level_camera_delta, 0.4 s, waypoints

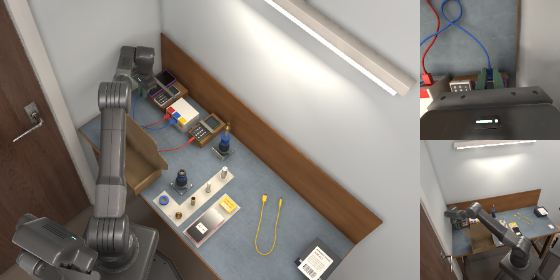R -182 1585 1135, -10 99 -10, -70 0 72, 12. Base. Camera 1644, 6 86 50, 100 -7 0

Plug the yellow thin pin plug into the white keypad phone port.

R502493500502501499511
